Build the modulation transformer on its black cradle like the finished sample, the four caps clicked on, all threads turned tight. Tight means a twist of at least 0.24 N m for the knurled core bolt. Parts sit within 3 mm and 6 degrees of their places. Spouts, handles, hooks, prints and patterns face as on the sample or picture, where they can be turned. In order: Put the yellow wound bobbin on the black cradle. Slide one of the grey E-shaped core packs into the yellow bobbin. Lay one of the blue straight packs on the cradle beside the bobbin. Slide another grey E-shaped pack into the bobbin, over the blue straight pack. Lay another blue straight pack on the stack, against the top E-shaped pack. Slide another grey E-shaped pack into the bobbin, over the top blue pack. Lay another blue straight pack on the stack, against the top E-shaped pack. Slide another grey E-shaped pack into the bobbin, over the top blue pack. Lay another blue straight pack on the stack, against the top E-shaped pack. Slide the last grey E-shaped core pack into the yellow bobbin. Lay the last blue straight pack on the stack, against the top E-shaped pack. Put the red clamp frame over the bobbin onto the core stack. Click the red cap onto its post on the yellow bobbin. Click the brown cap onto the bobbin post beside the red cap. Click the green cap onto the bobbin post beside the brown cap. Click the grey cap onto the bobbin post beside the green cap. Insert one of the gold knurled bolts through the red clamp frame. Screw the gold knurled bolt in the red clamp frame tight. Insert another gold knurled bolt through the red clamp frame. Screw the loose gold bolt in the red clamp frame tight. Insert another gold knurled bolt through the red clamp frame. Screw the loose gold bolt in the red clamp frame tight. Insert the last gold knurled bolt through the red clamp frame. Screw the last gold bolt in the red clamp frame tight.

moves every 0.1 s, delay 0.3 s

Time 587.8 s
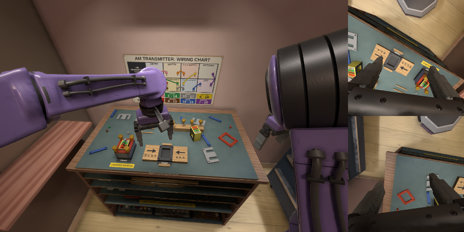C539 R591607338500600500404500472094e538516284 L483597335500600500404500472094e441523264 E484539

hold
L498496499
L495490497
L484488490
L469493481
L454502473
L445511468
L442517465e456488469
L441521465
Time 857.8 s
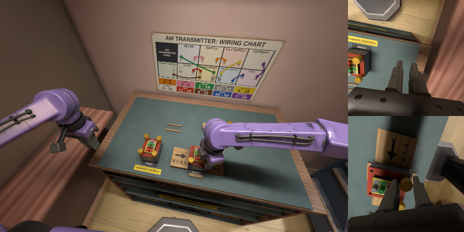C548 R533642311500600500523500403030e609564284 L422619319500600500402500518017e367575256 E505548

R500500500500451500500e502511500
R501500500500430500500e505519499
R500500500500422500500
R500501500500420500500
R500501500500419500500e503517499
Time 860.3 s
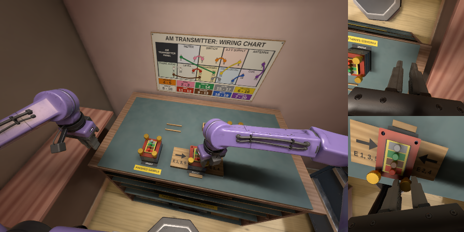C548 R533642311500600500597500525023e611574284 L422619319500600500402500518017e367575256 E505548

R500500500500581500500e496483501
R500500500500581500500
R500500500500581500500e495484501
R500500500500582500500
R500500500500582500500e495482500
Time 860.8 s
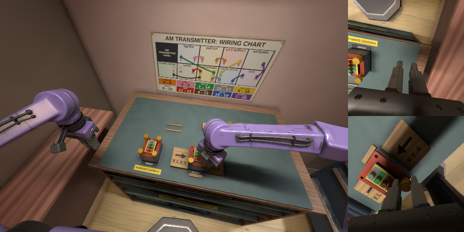C548 R533642311500600500556500417023e610567284 L422620319500600500402500518017e367575256 E505548

R500500500500582500500
R500500500500582500500e492480500
R500500500500582500500
R500500500500582500500e491480500
R500500500500581500500
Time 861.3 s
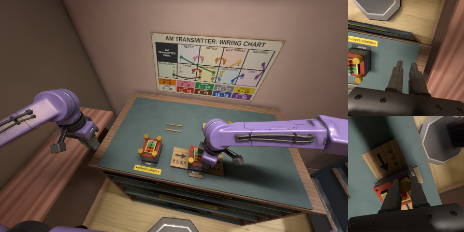C548 R533642311500600500459500409023e608560285 L422620319500600500402500518017e367575256 E505548

R500500500500581500500e488479500
R500500500500581500500
R500500500500582500500e486477498
R500500500500578500500
R500500500500557500500
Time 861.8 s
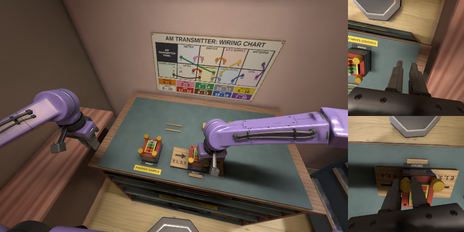C548 R533642311500600500400500508023e604551285 L422620319500600500402500518017e367575256 E505548

R500500500500532500500
hold
hold
R500500500500501500500
hold
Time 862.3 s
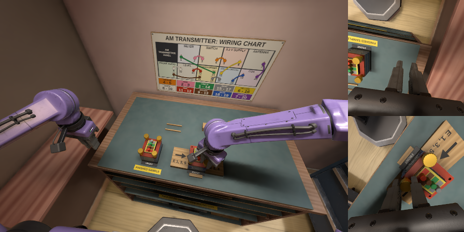C548 R533642311500600500438500579023e599542284 L422619319500600500402500518017e367575256 E505548

hold
hold
R500500500500500500510
R500500500500500500507
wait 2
R500500500500487500500e506508501
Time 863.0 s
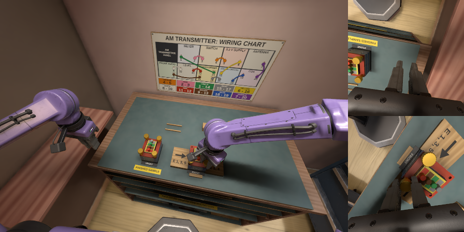C548 R533642311500600500439500580034e598542284 L422619319500600500402500518017e367575256 E505548

R500500500500464500500
R500500500500442500500e515522502
R501500500500428500500
R501500500500423500500e514525502
R501500500500422500500
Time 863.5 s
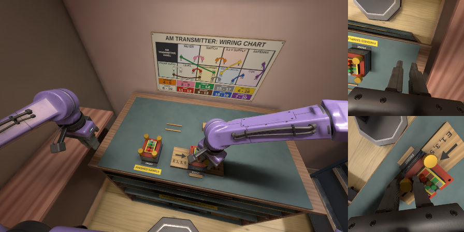C548 R533642311500600500431500572030e599543284 L422619319500600500402500518017e367575256 E505548

R500500500500421500500e512524501
R500500500500421500500
R500500500500421500500e509525501
R500500500500422500500
R500500500500422500500e508522500
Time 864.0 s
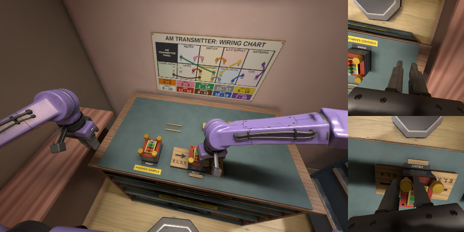C548 R533642311500600500401500489030e605552284 L422619319500600500402500518017e367575256 E505548

R500500500500422500500
R500500500500421500500e506520500
R500500500500421500500
R500500500500421500500e504520500
R500501500501421500500
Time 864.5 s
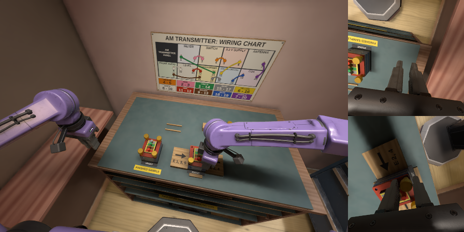C548 R533642311500600500463500407030e608561284 L422619319500600500402500518017e367575256 E505548

R500500500501421500500e506519498
R500500500500421500500
R500500499500422500500e503518499
R500501499500422500500
R500500500500422500500e504519498
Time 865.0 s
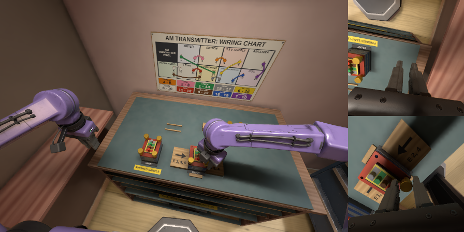C548 R533642311500600500565500424030e610568284 L422619319500600500402500518017e367575256 E505548

R500500500500421500500
R501500500500421500500
R500500500500421500500e502517498
R500500500500434500470
R500500500500457500500
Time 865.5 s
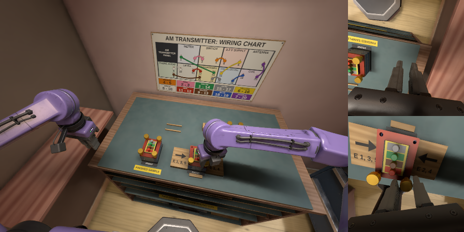C548 R533642311500600500595500531030e611575284 L422620319500600500402500518017e367575256 E505548

hold
hold
R500500500500512500500
R500500500500537500500e501494500
R500500500500560500500
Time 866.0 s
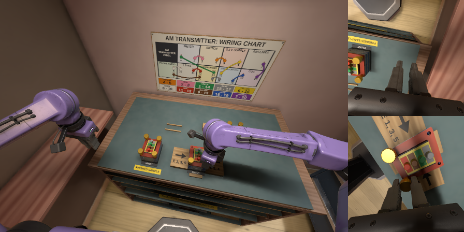C548 R533642311500600500545500589023e612579283 L422619319500600500402500518017e367575256 E505548

R500500500500575500500
R500500500500580500500e500484501
R500500500500581500500
R500500500500581500500e498487501
R500500500500582500500
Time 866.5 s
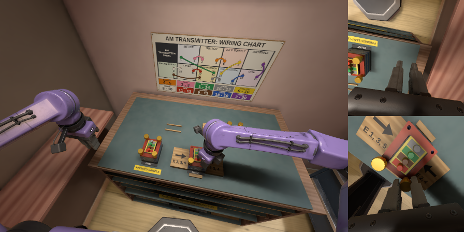C548 R533643311500600500581500558023e612577284 L422620319500600500402500518017e367575256 E505548

R500500500500582500500e497484501
R500500500500582500500
R500500500500582500500e496483501
R500500500500582500500
R500500500500581500500e495483501
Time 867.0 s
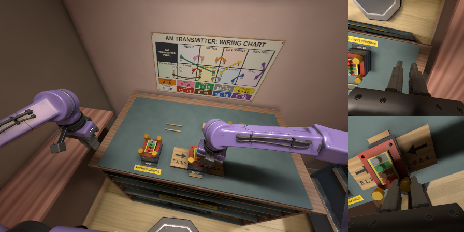C548 R533642311500600500588500452023e611570284 L422619319500600500402500518017e367575256 E505548

R500500500500581500500
R500500500500581500500e493482501
R500500500500582500500
R500500500500582500500e492481500
R500500500500582500500
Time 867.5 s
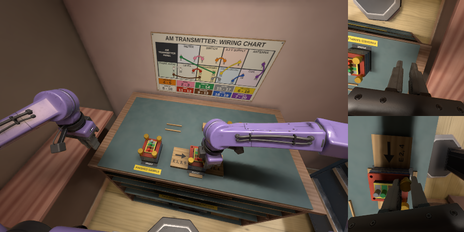C548 R533643311500600500496500400023e609563285 L422619319500600500402500518017e367575256 E505548

R500500500500582500500e491480500
R500500500500582500500
R500500500500582500500e489479499
R500500500500581500500
R500500500500581500500e486477498
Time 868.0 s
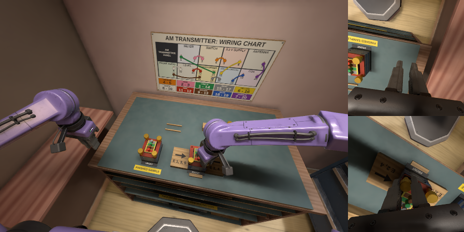C548 R533642311500600500408500461023e605554285 L422619319500600500402500518017e367575256 E505548

R500500500500581500500
R500500500500568500500e486479498
R500500500500545500500
hold
hold
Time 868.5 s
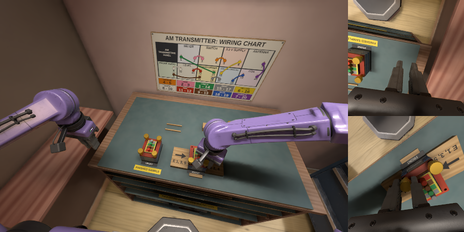C548 R533642311500600500424500565023e600545284 L422619319500600500402500518017e367575256 E505548

hold
hold
R500500500500500500510
R500500500500500500507
hold
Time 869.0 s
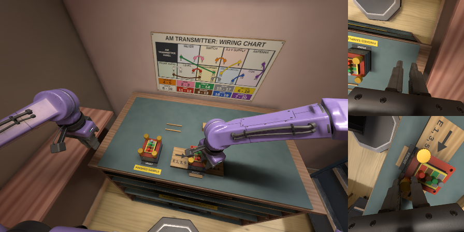C548 R533642311500600500455500589023e597541284 L422619319500600500402500518017e367575256 E505548

hold
R500500500500496500500
R500500500500475500500e507509501
R500500500500451500500
R500500500500431500500e517524502
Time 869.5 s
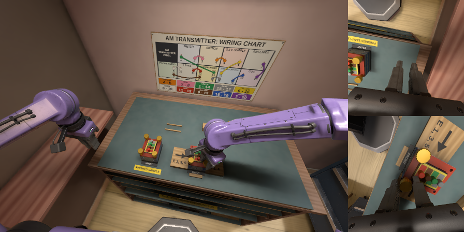C548 R533642311500600500455500589030e597541284 L422619319500600500402500518017e367575256 E505548

R501500500500422500500
R501500500500419500500e516527502
R501500500500419500500
R500500500500419500500e512525501
R500500500500419500500
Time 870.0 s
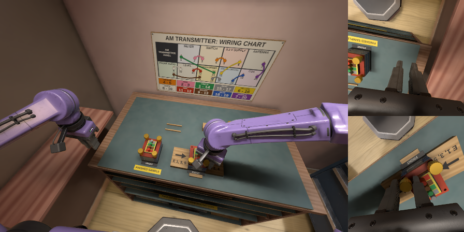C548 R533642311500600500412500547030e602547284 L422619319500600500402500518017e367575256 E505548

R500500500500419500500e511524500
R500500500500419500500
R500500500500419500500e508522500
R500500500500418500500
R500500500500418500500e505520500
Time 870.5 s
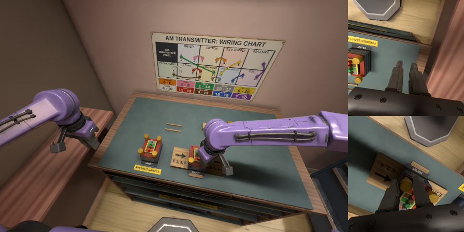C548 R533642311500600500413500451030e607556285 L422619319500600500402500518017e367575256 E505548

R500500500500418500500e507520499
R500500500500419500500
R500500500501419500500e505521499
R500500500501419500500
R500500500500419500500e503519499
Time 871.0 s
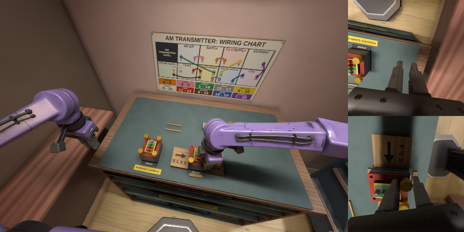C548 R533642311500600500507500400030e609564284 L422619319500600500402500518017e367575256 E505548

R500500500500418500500
R500500500500418500500e502518499
R500500500500418500500
R500500499500419500500e502519498
R500501500500419500500
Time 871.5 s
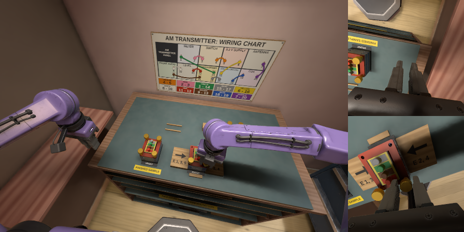C548 R533642312500600500596500473030e611571284 L422619319500600500402500518017e367575256 E505548

R500500500500423500470
R500500500500443500500
hold
hold
R500500500500501500500e502502499
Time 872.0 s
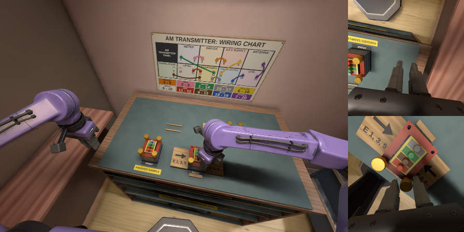C548 R533643311500600500567500574029e612578284 L422620319500600500402500518017e367575256 E505548

R500500500500524500500e500500500
R500500500500549500500
R500500500500569500500
R500500500500578500500e500483501
R500500500500581500500
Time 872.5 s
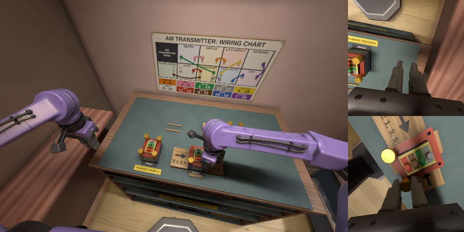C548 R533643311500600500548500587023e612579283 L422620319500600500402500518017e367575256 E505548

R500500500500581500500e498485501
R500500500500582500500
R500500500500582500500e498487501
R500500500500582500500
R500500500500581500500e497486501
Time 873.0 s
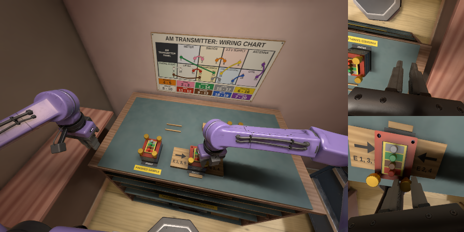C548 R533643311500600500600500505023e611573284 L422620319500600500402500518017e367575256 E505548

R500500500500581500500
R500500500500581500500e494481501
R500500500500582500500e493480501
R500500500500582500500e493482501
R500500500500582500500
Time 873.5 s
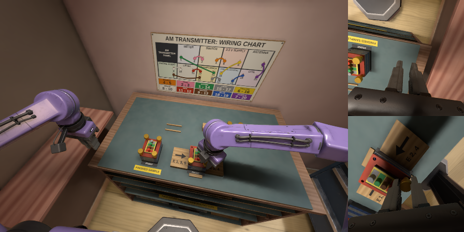C548 R533643311500600500549500413023e610567285 L422620319500600500402500518017e367575256 E505548

R500500500500582500500e494481500
R500500500500582500500
R500500500500582500500e491480500
R500500500500581500500
R500500500500581500500e488479500
